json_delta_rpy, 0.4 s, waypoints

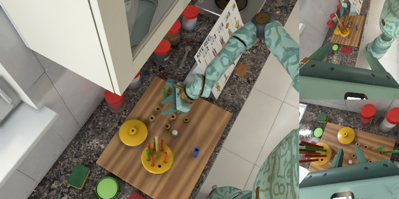R 491 -302 255, 60 9 -80, 13 -99 -2, 36. L 403 261 511, 7 -74 -67, -88 27 -39, 110. Camera 441 227 1325, 10 -46 -88, -99 -14 -3

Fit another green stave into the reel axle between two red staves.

{"right": {"position": {"x": -6.4, "y": -136.6, "z": -48.3}, "rotation": {"roll": -0.3, "pitch": -1.5, "yaw": -1.4}}, "left": {"position": {"x": 0.2, "y": -0.2, "z": 0.0}}}
